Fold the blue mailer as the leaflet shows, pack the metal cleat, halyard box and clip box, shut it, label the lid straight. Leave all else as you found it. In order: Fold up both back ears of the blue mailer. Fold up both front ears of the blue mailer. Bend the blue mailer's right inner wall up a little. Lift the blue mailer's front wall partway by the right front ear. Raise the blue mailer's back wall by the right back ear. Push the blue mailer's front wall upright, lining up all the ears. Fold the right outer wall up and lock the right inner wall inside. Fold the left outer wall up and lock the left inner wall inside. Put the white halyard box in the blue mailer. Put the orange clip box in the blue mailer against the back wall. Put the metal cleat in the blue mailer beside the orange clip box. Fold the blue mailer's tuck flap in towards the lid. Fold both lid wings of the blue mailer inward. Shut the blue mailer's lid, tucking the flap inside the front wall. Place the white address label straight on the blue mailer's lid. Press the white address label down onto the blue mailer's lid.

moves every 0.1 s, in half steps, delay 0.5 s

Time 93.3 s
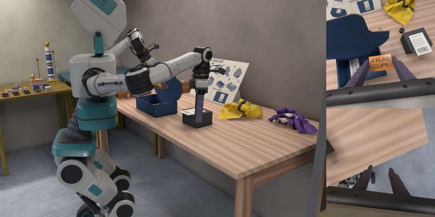C516 R537600546495600500501500400053e483550501 L496588660545587521543500410074e453524719

B500500565
B500500559
B500500554
B500500549
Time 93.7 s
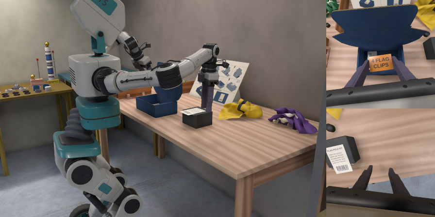C516 R548600576495600499522500402053e508550523 L483588678540587530561500421074e425524728

B500500543
R501500497 B500500536
B500500529
L502500499 B500500523
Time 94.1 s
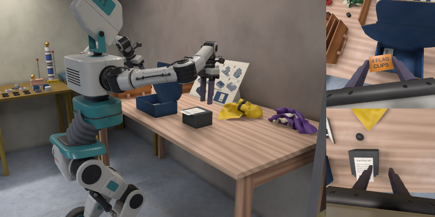C516 R552600606495600497542500409053e523550545 L468588693532587538576500435074e402524730

B500500516
R499500498 B500500508
hold
hold
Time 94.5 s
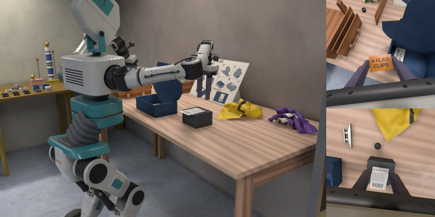C516 R551600628496600497554500416053e531550562 L456588701527587542585500447074e386524728

hold
hold
R508502516 L524508490500506500500
R521504537 L551518477500514500500
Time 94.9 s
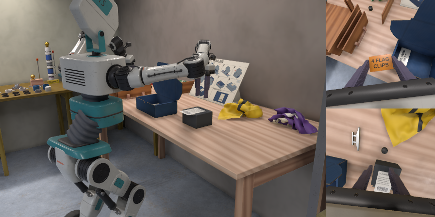C516 R550600637496600497560500420053e533550568 L450588704524587544588500452074e380524727

R535508565 L583532465500524500500
R542510587 L608540452500534500500
R528516600 L621544446499536498500
R507524602 L624544444499538498500e586528470
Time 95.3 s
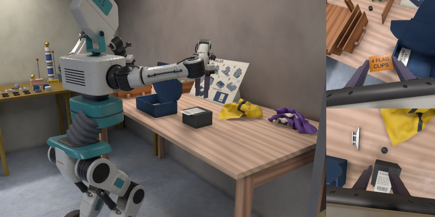C516 R550600636496600497559500420053e533550568 L450588704524587544588500452074e380524727

R478530598 L624544444501538497500e581530466
R460532590 L617550448501536497500e575542467
R460528567 L591576458499528498500e562552473
R472518543 L558602473498518496500
